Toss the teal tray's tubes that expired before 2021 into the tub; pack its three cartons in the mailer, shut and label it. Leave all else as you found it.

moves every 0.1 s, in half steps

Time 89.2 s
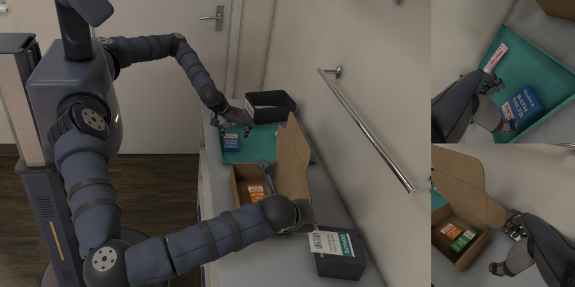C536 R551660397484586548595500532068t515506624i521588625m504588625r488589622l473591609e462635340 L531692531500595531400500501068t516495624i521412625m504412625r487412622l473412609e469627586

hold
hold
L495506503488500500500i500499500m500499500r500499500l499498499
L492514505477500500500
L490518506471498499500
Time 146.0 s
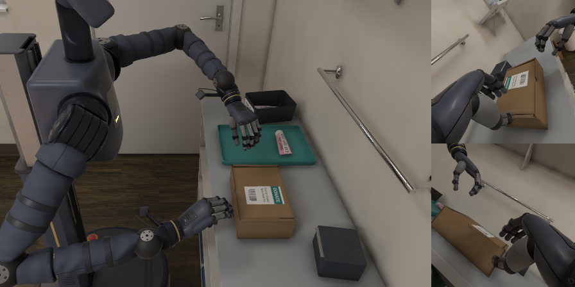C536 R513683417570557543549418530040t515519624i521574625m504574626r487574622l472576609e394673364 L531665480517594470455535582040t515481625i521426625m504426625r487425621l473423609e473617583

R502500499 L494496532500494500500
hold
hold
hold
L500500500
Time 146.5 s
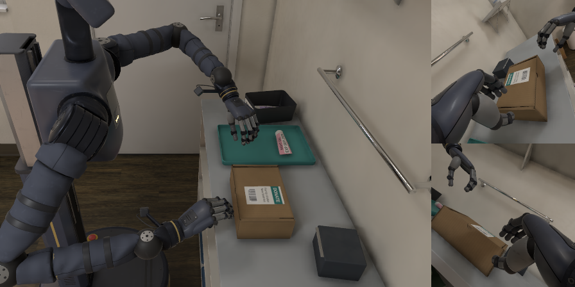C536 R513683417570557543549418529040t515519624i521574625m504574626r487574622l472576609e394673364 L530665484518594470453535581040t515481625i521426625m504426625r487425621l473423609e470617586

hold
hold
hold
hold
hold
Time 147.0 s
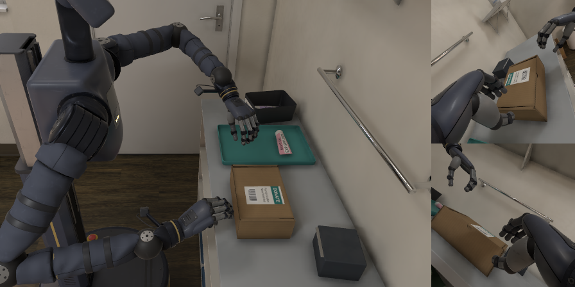C536 R513683417570557543549418529040t515519624i521574625m504574626r487574622l472576609e394673364 L530665484518594470453535581040t515481625i521426625m504426625r487425621l473423609e470617586

hold
hold
hold
hold
hold
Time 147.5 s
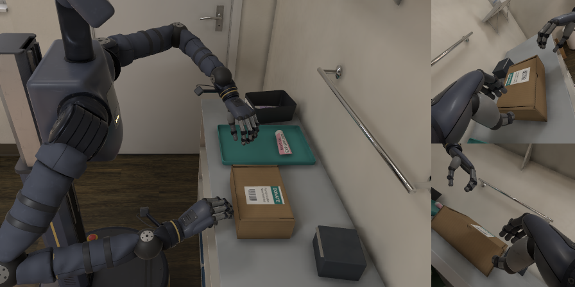C536 R513683417570557543549418529040t515519624i521574625m504574626r487574622l472576609e394673364 L530665484518594470453535581040t515481625i521426625m504426625r487425621l473423609e470617586

done
